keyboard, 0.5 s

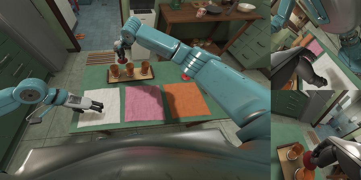R -86 384 464, 0 100 0, -57 1 82, 5, tips 15 36 124, 21 54 124, 3 57 125. L -222 443 141, 0 100 1, -100 0 -10, 75, tips 15 -1 124, 21 -91 125, 4 -91 125. Base. Camera 1346, 0 86 51, 100 0 0

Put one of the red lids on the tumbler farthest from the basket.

R> a52 f9 s10 q1 x5
